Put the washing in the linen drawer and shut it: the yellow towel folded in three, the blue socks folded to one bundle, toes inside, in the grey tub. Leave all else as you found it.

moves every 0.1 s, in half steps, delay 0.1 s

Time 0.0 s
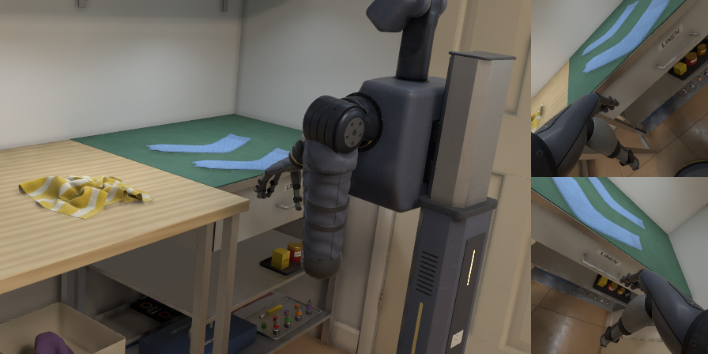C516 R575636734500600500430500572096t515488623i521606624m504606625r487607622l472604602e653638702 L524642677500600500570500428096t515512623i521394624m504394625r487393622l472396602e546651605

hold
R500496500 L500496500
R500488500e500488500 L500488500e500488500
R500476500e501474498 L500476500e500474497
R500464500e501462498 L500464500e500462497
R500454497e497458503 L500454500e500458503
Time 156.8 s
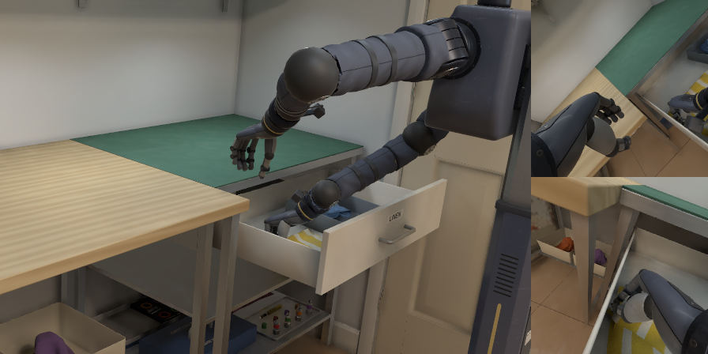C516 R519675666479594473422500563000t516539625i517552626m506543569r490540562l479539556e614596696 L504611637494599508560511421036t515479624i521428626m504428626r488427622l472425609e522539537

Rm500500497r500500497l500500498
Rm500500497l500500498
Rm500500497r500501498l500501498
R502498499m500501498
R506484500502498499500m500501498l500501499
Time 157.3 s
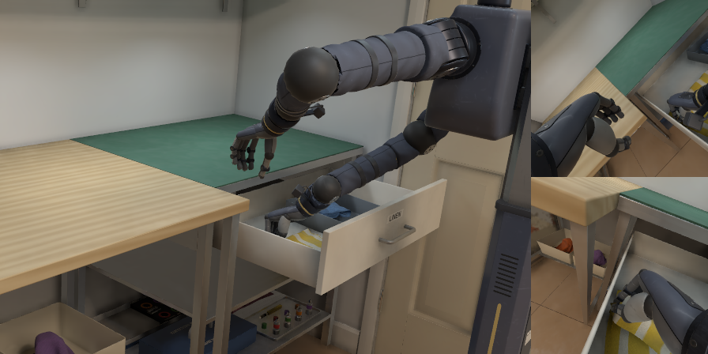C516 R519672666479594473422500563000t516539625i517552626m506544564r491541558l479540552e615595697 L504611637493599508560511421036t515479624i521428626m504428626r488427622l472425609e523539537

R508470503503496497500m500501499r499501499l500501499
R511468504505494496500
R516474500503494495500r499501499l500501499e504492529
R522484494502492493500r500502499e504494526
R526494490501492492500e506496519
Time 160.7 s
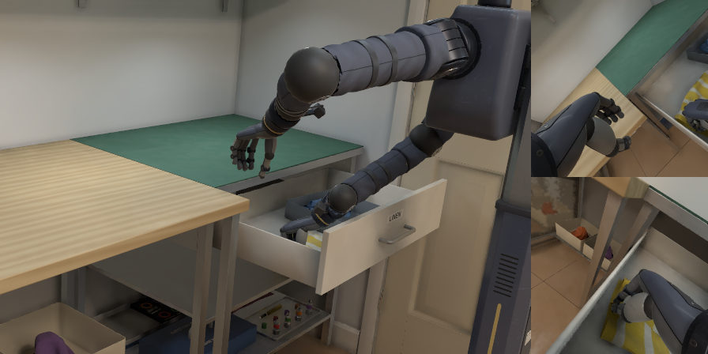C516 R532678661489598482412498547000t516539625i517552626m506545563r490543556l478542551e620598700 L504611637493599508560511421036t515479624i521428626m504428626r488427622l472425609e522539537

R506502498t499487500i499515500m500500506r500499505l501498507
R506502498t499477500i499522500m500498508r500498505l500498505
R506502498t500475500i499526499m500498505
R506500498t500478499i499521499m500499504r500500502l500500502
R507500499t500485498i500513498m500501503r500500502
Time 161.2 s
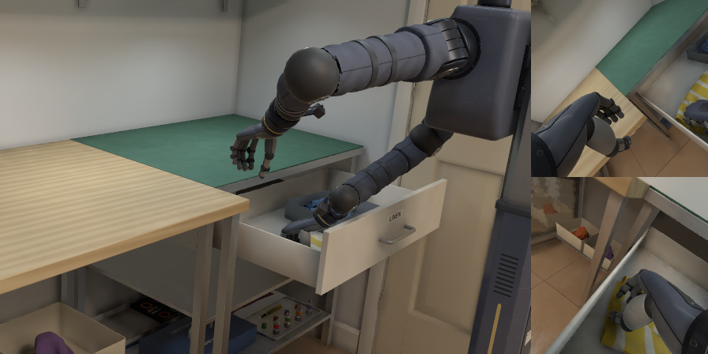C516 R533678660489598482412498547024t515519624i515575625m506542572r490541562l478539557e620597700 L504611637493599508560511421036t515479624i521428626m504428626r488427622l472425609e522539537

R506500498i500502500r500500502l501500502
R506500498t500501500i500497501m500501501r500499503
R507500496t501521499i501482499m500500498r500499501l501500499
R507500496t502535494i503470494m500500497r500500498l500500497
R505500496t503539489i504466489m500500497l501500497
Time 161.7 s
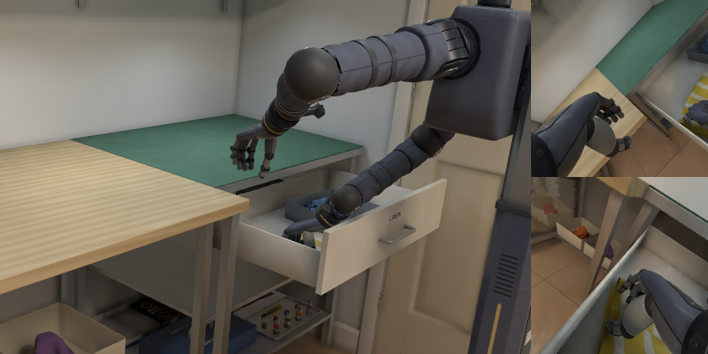C516 R535678659489598482412498547030t516515623i515577625m506544574r490540565l479539559e621598701 L504611637493599508560511421036t515479624i521428626m504428626r488427622l472425609e522539537

R505500496t502525493i503479493m500500497r500500497
R506500498t500507499i500495499m500500497r500500497l501501498
R506500498t499501502i499500502m500500497l500500498
R506500498t499498502i498501502m500500497r500500497l500500498
Rt500498502i499502502m500500497l500500498
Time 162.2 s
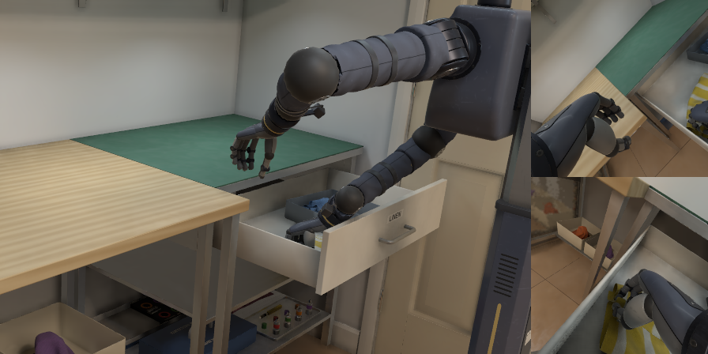C516 R536678659489598482412498547000t516540620i517557622m507544569r490541560l479540555e622598701 L504611637493599508560511421036t515479624i521428626m504428626r488427622l472425609e522539537

Rt500498501m500500497r500501497l500501498
Rt500498501i500502501m500501498r499501499
Rt500498501i500502501m500501500r499501500l500501500
Rt500498501i500502501m500500502r500500502l500500502
Rt500498501i499502501m500499503r500500503l500499503
Rm500499504r500500504l501499503
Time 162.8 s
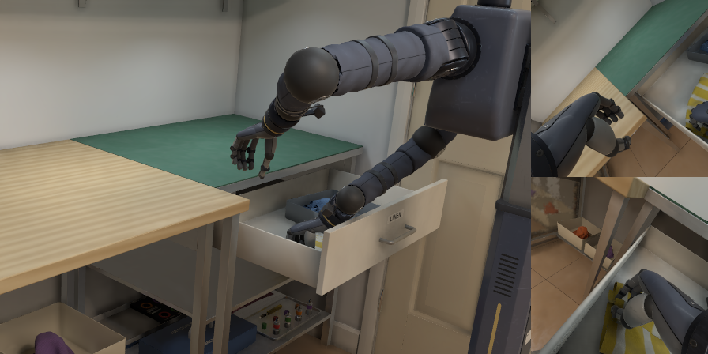C516 R536678658489598482412498547002t515535623i516561625m507544567r490541559l478541553e622598701 L504611637493599508560511421036t515479624i521428626m504428626r488427622l472425609e522539537

Rl501499503
Rm500500503r500500502
Rr500499502
R503500500m499500502l500500501
R501494502
R500488500r500500501l500500501
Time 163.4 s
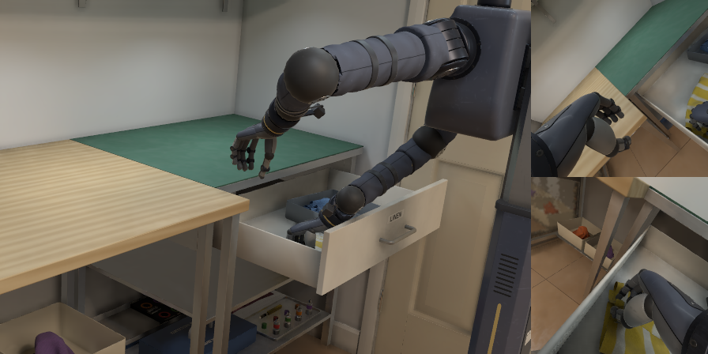C516 R537678658489598482412499547003t515534624i515562625m506543571r490540564l479539557e622599701 L504611637494599508560510421036t515479624i521428626m504428626r488427622l472425609e523539537

R497484503m500500501
R495480504499500498500
R492470507498500494500i500501500
R491462508495500491500
R491462508494500490500e481480524
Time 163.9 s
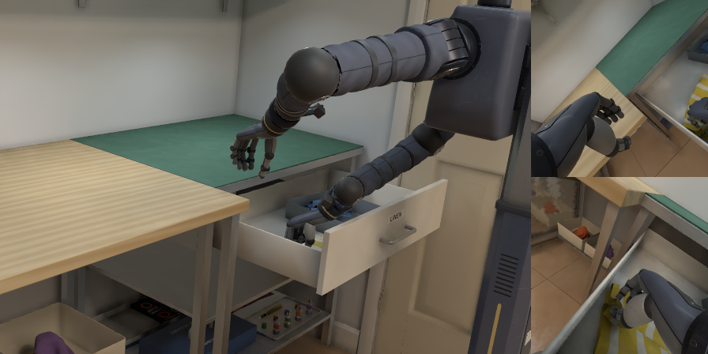C516 R535671659493598480412503547004t515534624i515563625m506543572r490540564l479539558e621597705 L504611637493599508560511421036t515479624i521428626m504428626r488427622l472425609e523539537

R492470507495500491500
R495484504
Rt500494501i500502500m500500502r500500502l500500501
Rt500486501i500511500
Rt500484500i500513500
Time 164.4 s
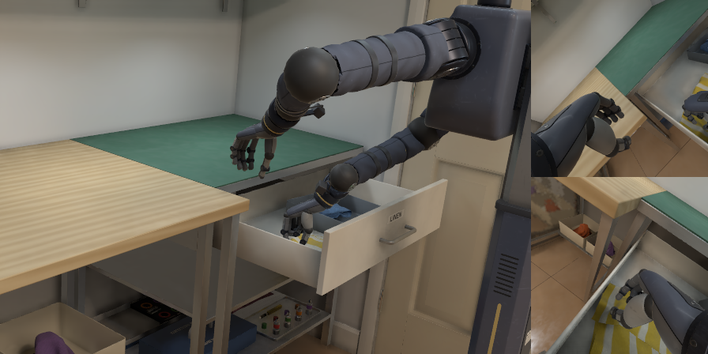C516 R534667660496598478412507547007t515531624i516564625m506543574r490540565l478539559e619594707 L504611637493599508560511421036t515479624i521428626m504428626r488427622l472425609e523539537

hold
hold
hold
R513482526508496503500
R525466553515494505500
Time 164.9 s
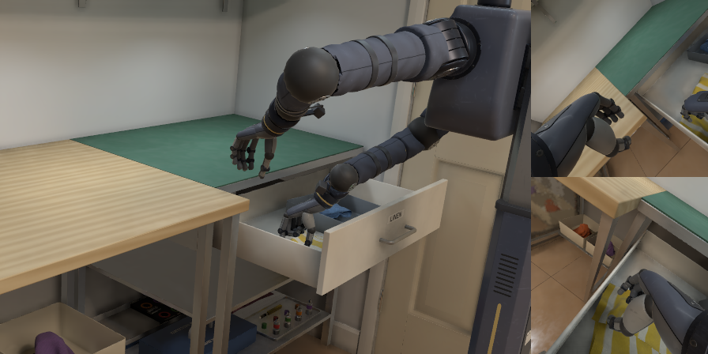C516 R535666661496598479412507546027t515517624i516576625m506543574r490540566l478539559e619594707 L504611637494599508560511421036t515479624i521428626m504428626r488427622l472425609e522539537

R530468570517490504500
R528482574513488502500e527474564
R526494581510486502500e528468566
R526500584507484499500
R524502585509484498500
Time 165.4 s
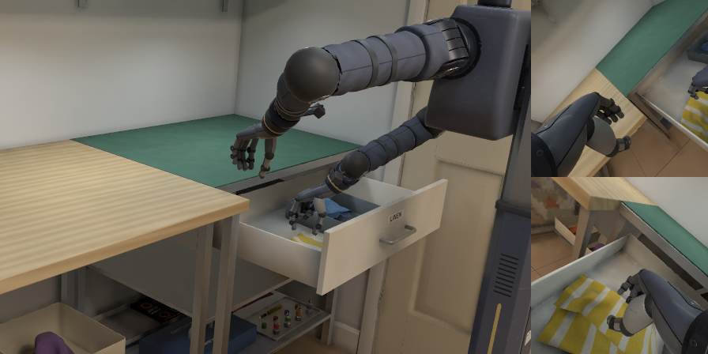C516 R542661681495599491407498537027t515517624i516576625m506543574r490540566l478539559e627589723 L504611637493599508560511421036t515479624i521428626m504428626r488427622l472425609e522539537

R523502586507486499500
R526504587507486499500e531464550
R526502587508484501500e530460549
R526502584507484499500
R523502578507486499500
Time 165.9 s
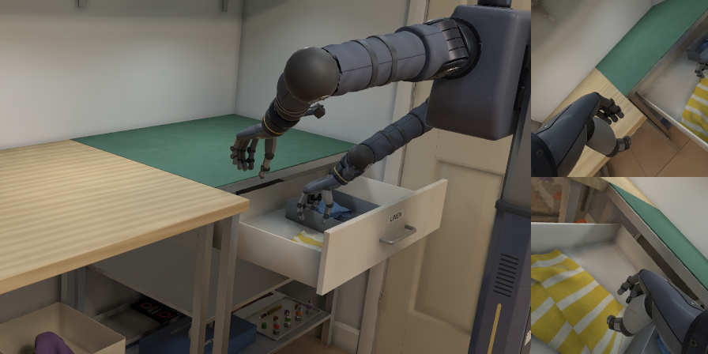C516 R549661705496600498403497523027t515517624i516576625m506543574r490540566l478539559e636580737 L504611637494599508560511421036t515479624i521428626m504428626r488427622l472425609e523539537

R514500549
R505500517503496500500
R501500502500498500500
hold
R500500500
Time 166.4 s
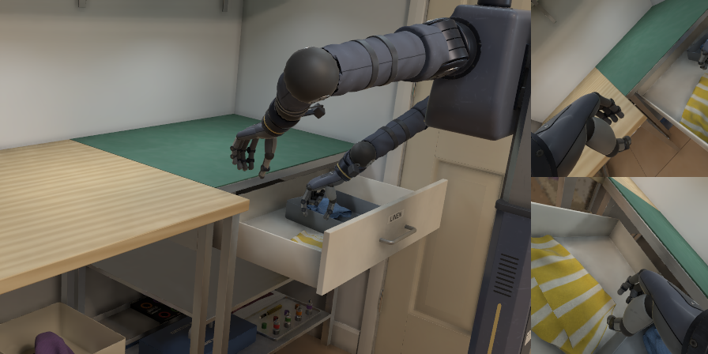C516 R552662713496600500401496517027t515517624i516576625m506543574r490540566l478539559e641575742 L504611637493599508560511421036t515479624i521428626m504428626r488427622l472425609e523539537

hold
Rt500497501i500505501m500500504r500500501
Rt500488502i501513502m499503520r500498512l501498506
Rt500479501i504523500m498524542r498508537l501500526
Rt500476498i505522498m498555544r497539553l497524546
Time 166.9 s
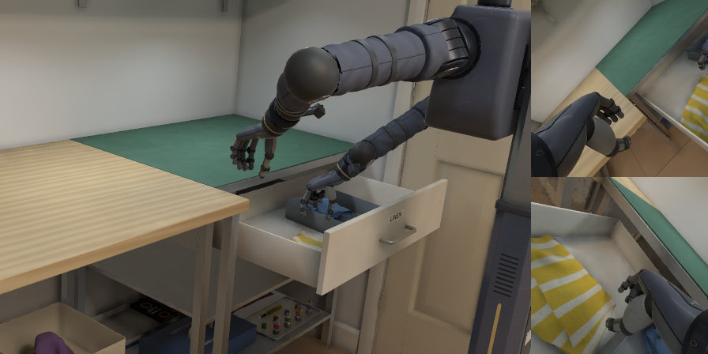C516 R552662713496600500402496517048t515505626i517590627m505547598r490538582l480536569e640575742 L504611637493599508560511421036t515479624i521428626m504428626r488427622l472425609e522539537

Rt500483497i504515497m499552528r495564540l492559538
Ri502507498m500537508r498557516l492562515
Rm500517500r501525501l496537498
R500500500r502511498l500513495
Rt500499500l501505498
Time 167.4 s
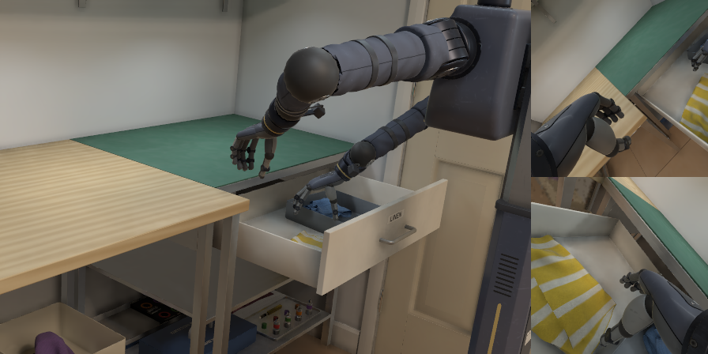C516 R552662713496600500402496517096t515488623i521605624m504604626r487602622l471600605e640575742 L504611637493599508560511421036t515479624i521428626m504428626r488427622l472425609e522539537

Rl501504498
hold
hold
R498502501497502500500t500502501i500497501m500499500r500498500l500499501 L521514532499496498500
R497502503494504500500t500510501i500486501m500490500r500490500l500492504 L541530562497492497500
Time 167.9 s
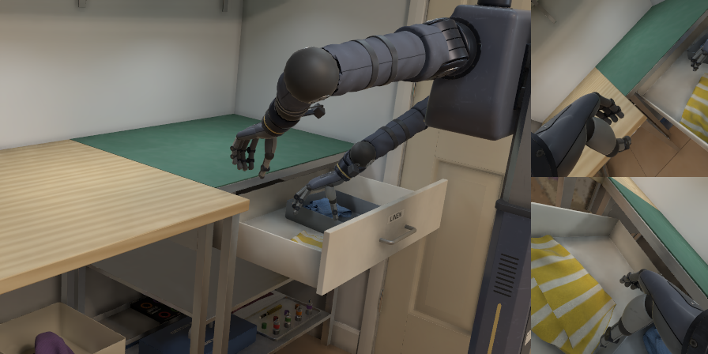C516 R552662713496600500402496517096t515488623i521605624m504606625r488607621l472604603e640575742 L504611637493599508561510421036t515479624i521428626m504428626r488427622l472425609e522539537

R494502505493504498500t500512501i500484501m500488500r500488500l500491505 L549536577495490497500e458556585
R494502505492504497500t500513501i500488500m500488500r500488500 L546536577495490497500
R494502502490504498500i500488500m500488500r500488500l500492503 L545536572495490497500
R494502502492504499500t500504499i500487500m500488500r500488500l500488502 L544542568496490495500
R494504502492506499500t500503498i500488500m500488500r500488500l500487501 L539552562493488495500
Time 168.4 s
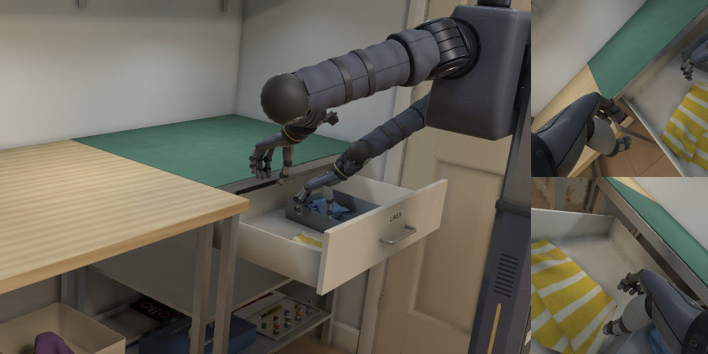C516 R551662714498600493402500521068t515504626i521584625m504589625r488589622l473590609e639574742 L517621657497600503568505427036t515479624i521428626m504428626r488427622l472425609e514554559

R494506505489506499500t500508499i500490500m500488500r500488500 L532560557493488495500
R495510507486506499500t500510500i500495500m500489500r500489500l500492499 L524570551492486494500e508550578
R492510507485506498500t500512500i500496500m500495500r500495500l500496500 L518578545490486495500e514546576
R493510504486506499500t500511500m500496500r500497500l500496500 L514578541490488495500e520544568
R491510505489506499500t500503500i500497500 L512578535492488494500e523542557
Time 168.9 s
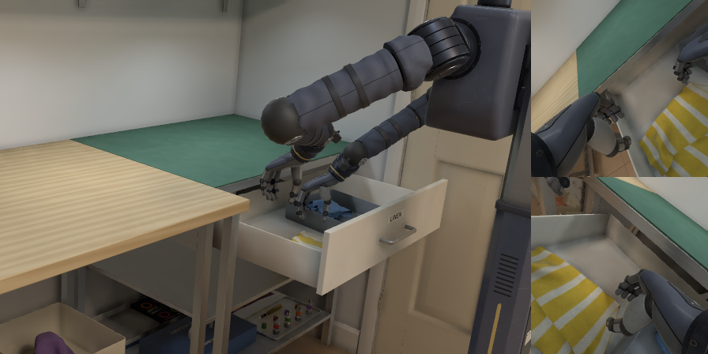C516 R549665715498598481404503526042t515516625i521572625m504573625r488573622l473575609e637574742 L525639671502600495577495436036t515479624i521428626m504428626r488427622l472425609e515569581

R495514504492504499500t501513498i500492499m500494499 L510576523493492495500e523536544
R493512504494502500500t500502500i500499500m500499500 L505574514496496495500e522532531
R494514502497502500500t501513498i500496499m500497499 L499570508497498497500e521528521
R493516501t499498501i500505501m500502501 L498568504497498497500e520524520
R493518501m500502500 L500568503497500497500
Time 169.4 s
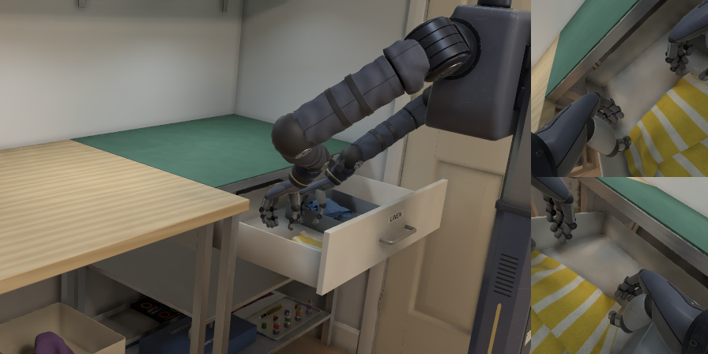C516 R547668716498597475404505529025t516527623i521567625m504569625r488572622l473574609e634574741 L526660676507599490580488441036t515479624i521428626m504428626r488427622l472425609e522578592

R494516502t499494501 L500564503
Ri500501500 L500540500499500498500
R500502500 L500512500
hold
hold
hold
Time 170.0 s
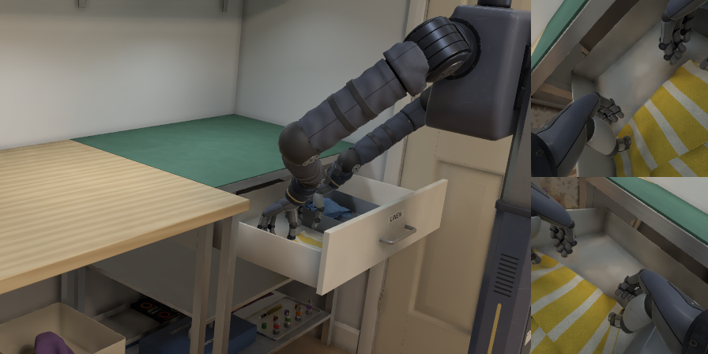C516 R546671716498597475404505529034t515522624i521571626m504571625r488572622l473574609e632576739 L526671676509599488579486441036t515479624i521428626m504428626r488427622l472425609e526583596

hold
R498512501 L498514501
R497524503 L497526503
R497526500 L497528503
R497522500 L496524501
R498520501 L498522501
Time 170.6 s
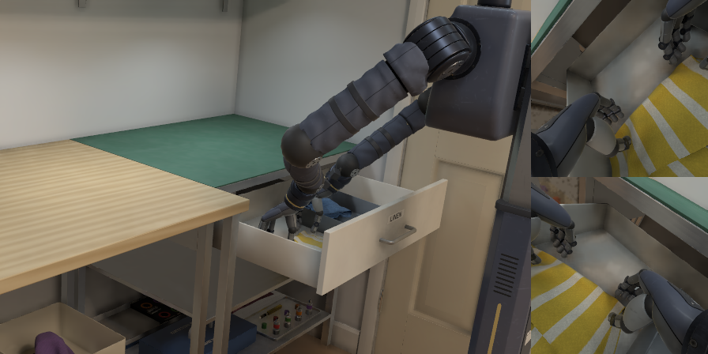C516 R545675716498597475404505529034t515522624i521571626m504571625r488572622l473574609e631577737 L526675677509599488579486441036t515479624i521428626m504428626r488427622l472425609e528585597

R500518500 L500520500
R500512500 L502512499
R502506499
Li500498500
Rr499501501
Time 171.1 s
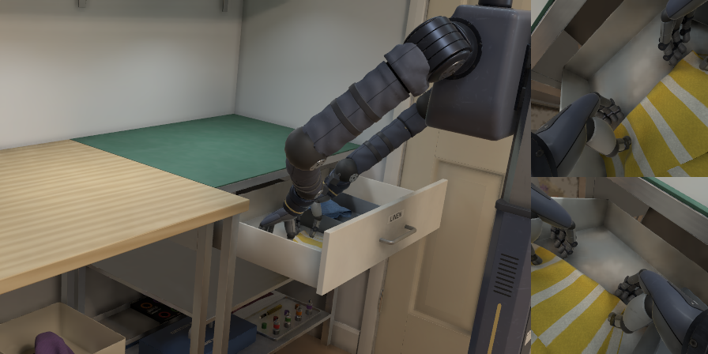C516 R545678716497597476404505529034t515522624i521571626m504571625r488571621l473574609e629579735 L526678677508599489580487441035t515479624i521429625m504428626r488427622l472425609e529586599

Rt500505500i500495500m500497501r499497501l500496500 Lt500496500i500503500m500505500r500505500l500504500
R504506499t500506500i500494500m500496501r500496501l500495500 L500506497
Ri500494500m500495500r500496500 L499506498t500496500m500506499r500505500l500505500
R507506499t500505500i500494500m500494500r500495500l500495500 L499506498499500498500t500496500i500504500m500506500r500505500l500505500
Rt500504500i500494500m500495500r500495500l500495500 L499506498t500496500i500504500r500505500l500505500
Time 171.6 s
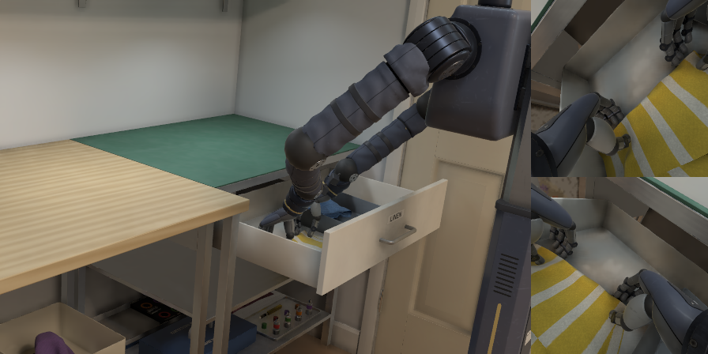C516 R545678716497597476404504529024t515527624i521565626m504567625r488568622l473569609e630579735 L525678677508599489580487441028t515475624i521431625m504433625r488432622l472429609e529586599

R507506499t500504500i500494500m500495500r500496500l500495500 L499504498t500496500m500505500r500505500l500506500
Rt500505500i500493500m500495500r500495500l500495500 L500504500t500496500i500504500m500506500r500505500l500506500
R507506499t500505500i500493500m500495500r500496500l500495500 L498504501t499496500m500505500r500505500l500506500
R507504499t500505500i500493499m500495500r500496500l500495500 Lt499496500i500503500m500505500r500506500l500506500
Rt500505500i500493499m500495500r500496501l500495500 L497504500t500496500i500503501m500506500r500506500l501506500
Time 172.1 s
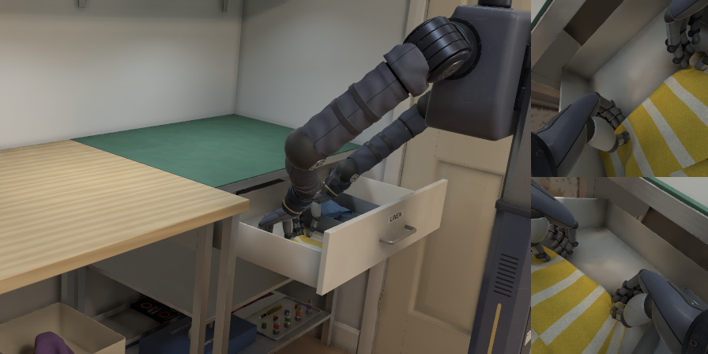C516 R546678716497597476404505529008t515534625i521556626m504559625r488561621l472561609e630579735 L525678678509599489580487441015t515469624i521436625m504441626r488440622l472439609e529586599

R504504499t500505500i500493499m500495500r500496501l500495500 Lt500496500i500503501m500506500r500506500l501506500
R504504499t500506500m500495500r500496500l500494500 L497502500t500496500i500504500m501506499r500506500l500506500e497494505
Rt500507500m500495500r500495500l500494500 Lt500496500i500505500m501506500r500506500l500506500
R506504500t500504499i500498500m500495500r500495500l500494500 L498504501t500496500i500505500m500505500r500506500l500505500
R507504499m500495499r500496500 Lt500495500i500504500
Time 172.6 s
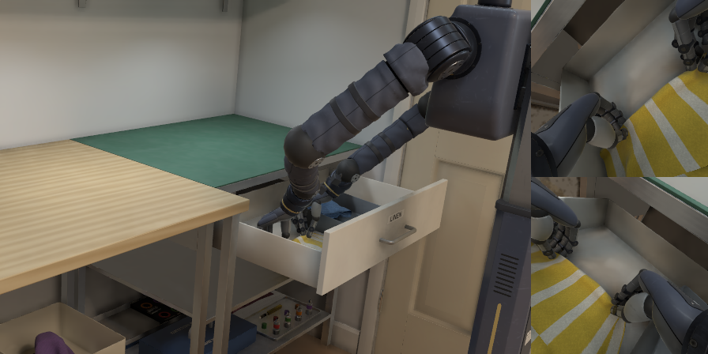C516 R546678716497597476404505529001t515536626i521550626m504552626r488554621l472553610e631579735 L524679678509599489580486441002t515463624i521442625m504450625r488449622l472448610e529585600

Rt501514496i499494498m500498499r500494500 L500502500t500495500i500505500
Rt502529489i498487495m500496497 Lt500494500i500505500
Rt505541480i498479490m501492495 Lt500492499i500505499
R502502499t506543477i498477489m501490495 L500500500t500496499i500506499
R503492500t506543477 L500490500t501482494i499509497m501506497
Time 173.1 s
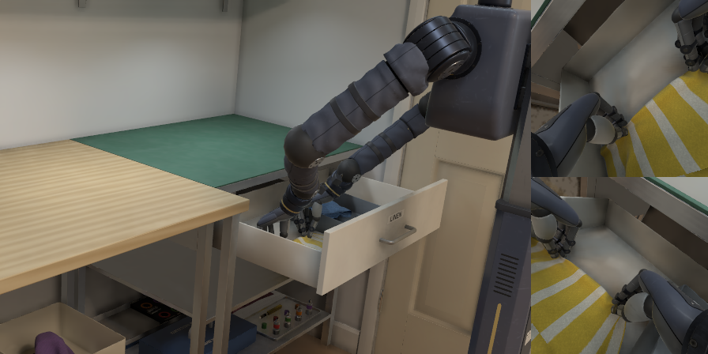C516 R547678716498597475404505529000t514537626i520551626m504551625r488547621l472549609e631580735 L524679678509599489580486441000t515461626i521447626m503451627r488453622l472451610e529585600

R503480500 L502478499t503469486i498517493m501510495
R501468502t504537483i498482492m500492496 L502468499t505459477i498522489m502513493
R502466499t502529488i498486494m500494497e506480519 L502468499m502512493
R502480499t502524491i499488495m500495497 L502480499
hold
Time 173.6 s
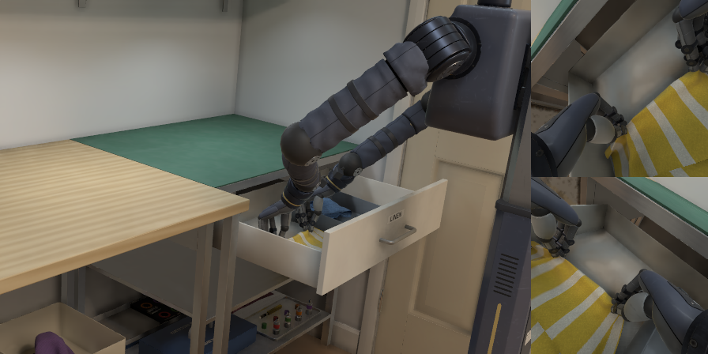C516 R547672716498597475405505529000t515537626i520550625m504551625r488547622l472549609e634577738 L524673678509599489580486441000t515459625i520448626m503453626r488453622l472451610e527583598

R500500500
Ri497488495 L500500500
hold
R502496499 L500498500
R507484496500498500500 L507486496
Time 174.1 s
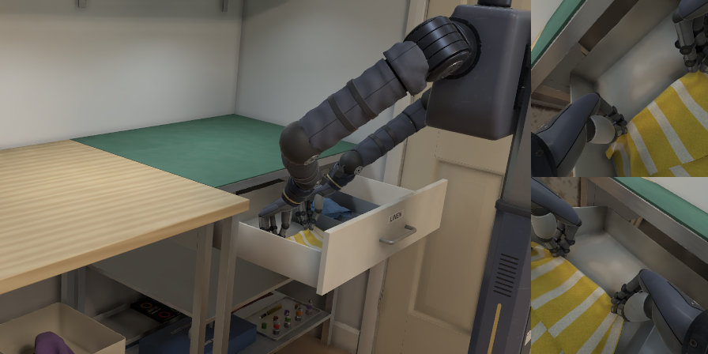C516 R548672716498597475404505529000t515538626i522551626m504552625r488547622l472549609e634576739 L524672678509599489580486441000t516459625i521447626m505453626r488453622l472451610e526583598

R513472494 L515474492500498500500
R517466493500498500500 L518470490500496500500
R518466490500496500500 L518470490500496500500
R516466491500496500500 L518470490e489490491
R515470492 L516472491500498500500
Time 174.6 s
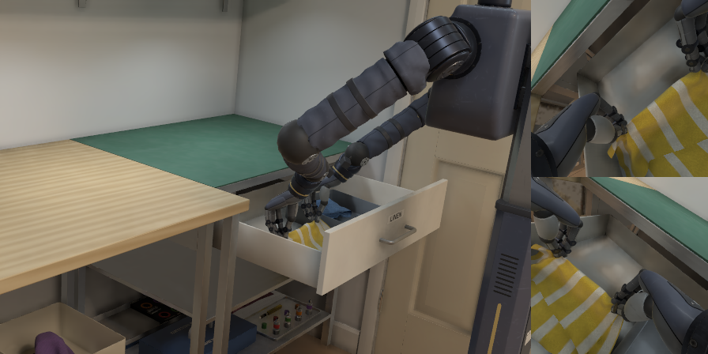C516 R551664713498597475404505527000t515538626i522551626m504552625r488547622l472549609e638573742 L528665676509599489581486443000t516458625i521447626m505452626r488453622l472451610e525582595

R510480496500498500500 L510482496
R504492499 L503494497
hold
hold
hold
R514486495502498499500 L516488494500498500500
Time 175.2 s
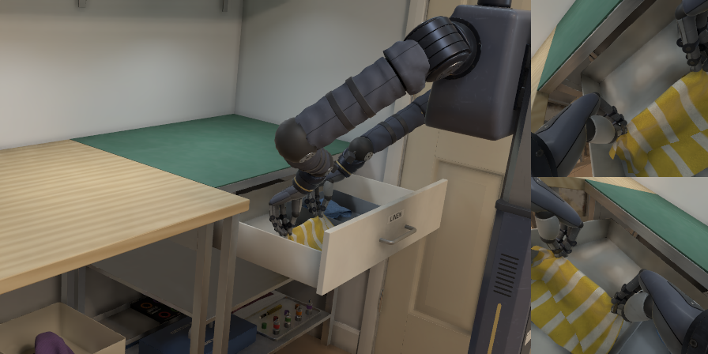C516 R553660713498597475404505526000t515538626i522551626m504552625r488547622l472549609e641571745 L530662675509599489581486443000t516458625i521447626m505452626r488453622l472451610e524581593

R527472492 L532478491499496498500
R533464492503496500500 L538474488
R533466489503496500500 L539474487499498498500
R533472489503496497500e523480514 L539478487499496498500
R536478490503496497500e522482513 L539482487499496498500
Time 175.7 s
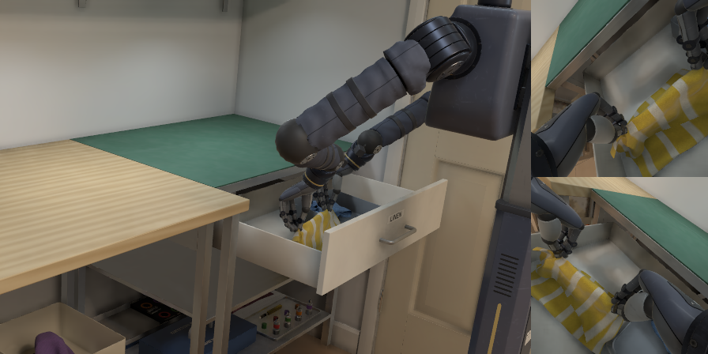C516 R559653711499597477403504523000t515538626i522551626m504552625r488547622l472549609e648568747 L537657672510599489582485445000t516458625i521447626m505452626r488453622l472451610e524581591

R536484490503496500500 L542488487499498498500
R539490487502496499500 L543494486499498498500e505506503
R540494488502496499500 L546496486499498498500
R540498488504496499500 L545498487499496498500
R542498487504494499500 L545502484
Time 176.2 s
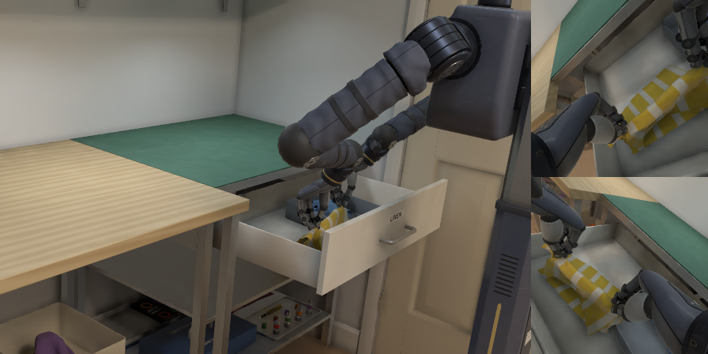C516 R570650708501598480402505520000t515538626i522551626m504552625r488547622l472549609e655565750 L549654669512599488584484448000t516458625i521447626m505452626r488453622l472451610e526583591

R538498488 L542502484499498498500
R523500493 L526500490
hold
hold
R500500500
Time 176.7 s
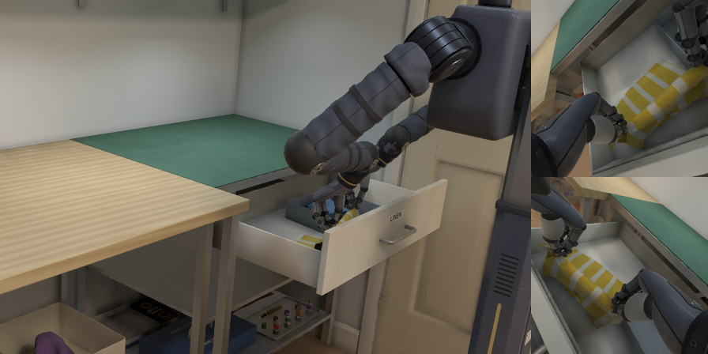C516 R577649705502598482402505518000t515538626i522551626m504552625r488547622l472549609e661565749 L557654666513598488585483450000t516458625i521447626m505452626r488453622l472451610e529586591

R500500500500498500500
hold
hold
L500500500
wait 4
R488510505502500499500 L493510504502496499500
